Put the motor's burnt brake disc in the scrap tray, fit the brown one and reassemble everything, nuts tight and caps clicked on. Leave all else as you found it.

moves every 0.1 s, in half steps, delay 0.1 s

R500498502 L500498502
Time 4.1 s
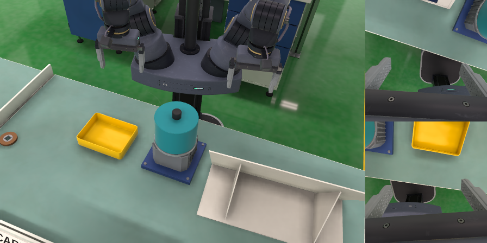C548 R461663453500600500401500511110e437596528 L556661433500600500401500512110e586597506

B503501494
B511502480
R500500500 B520504462
B528505447
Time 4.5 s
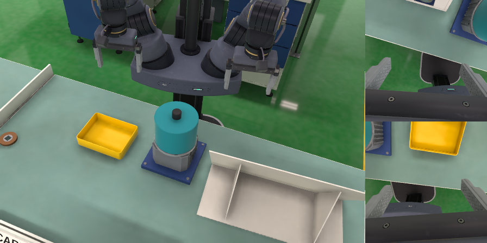C548 R456663453500600500401500517110e437596528 L550660427500600500401500517110e583597498

B532506440
B531505442
B526505450
B517503467
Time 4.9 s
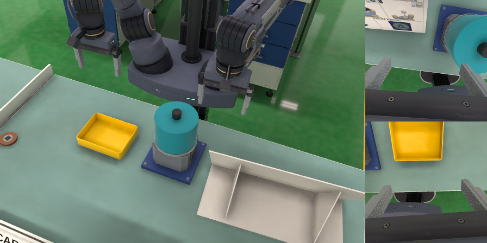C548 R441664450500600500405500533110e434596528 L530661410500600500406500533110e574597475

hold
hold
hold
hold
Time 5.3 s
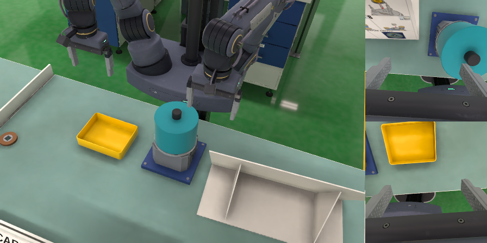C548 R439663452500600500406500535110e434596529 L527660409500600500406500535110e573597472

hold
hold
hold
hold
E510501
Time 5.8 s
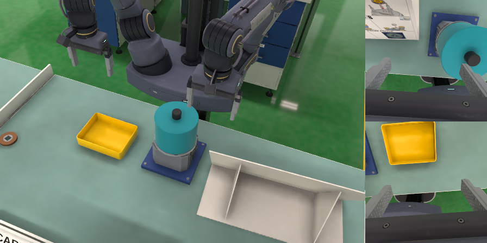C548 R439663451500600500406500535110e434596529 L527661408500600500406500535110e573597472

E534503
E562505
E579506
E575506
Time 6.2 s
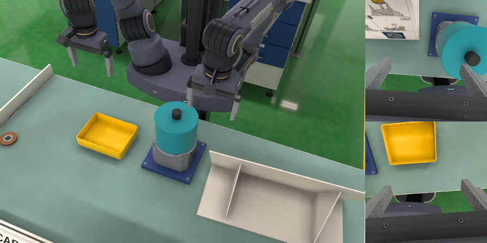C548 R439663451500600500406500535110e434596529 L527661408500600500406500535110e573597472

E551504
hold
hold
hold
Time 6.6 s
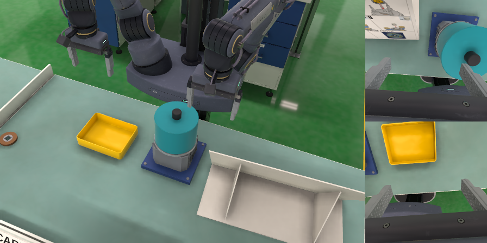C548 R439663451500600500406500535110e434596529 L527661408500600500406500535110e573597472

hold
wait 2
R521498491500500500460 L522498503500500500460
R543496479500500500460 L544496505500500500460
R564490470500500500460 L569494505500500500460
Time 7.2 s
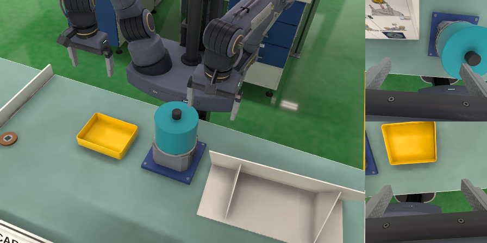C548 R442663449500600500406500535110e434597526 L529661408500600500406500535110e575597474

R576486465 L581494507
R587482458500500500460 L591492506
R589480456500500500467 L595490506500500500460
R593478454 L599492507500498500460
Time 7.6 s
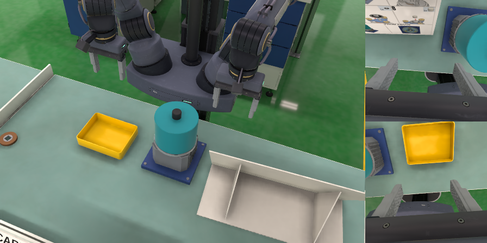C548 R458660441500600501406500535063e438598515 L546659409500600500406500535074e581596481

R595478454 L599492507500498500466
R593478454 L591496508
R589478456 L577500507
R589478456 L557508506
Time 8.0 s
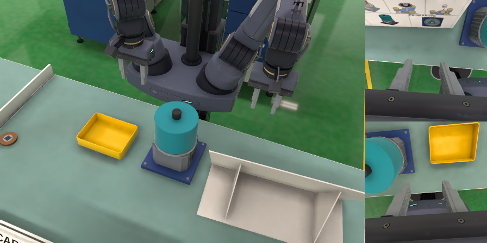C548 R477656431500600501406499535050e447600500 L566659410500600500406500535036e584596487

R589480456 L538512503
R583484458 L520510503
R574488463
R556496472
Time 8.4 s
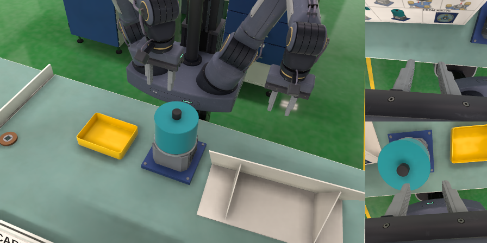C548 R496652422500600501406499535050e459605488 L573661410500600500406500535036e585596488

R539504483
R520506493
hold
hold
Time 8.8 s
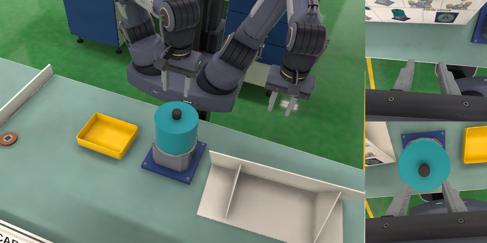C548 R503653418500600501406500535050e464608484 L573661411500600500406500535036e585596488

hold
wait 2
R498496504
R496496506 L498498504
hold
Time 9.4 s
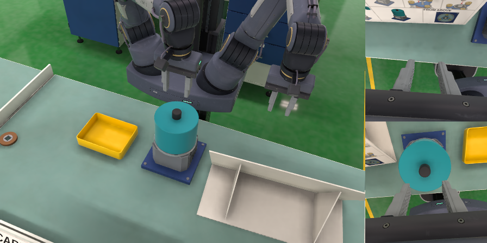C548 R503653418500600500406500535050e464607485 L573661411500600500406500535036e585596488

hold
hold
R500522502
R502548502
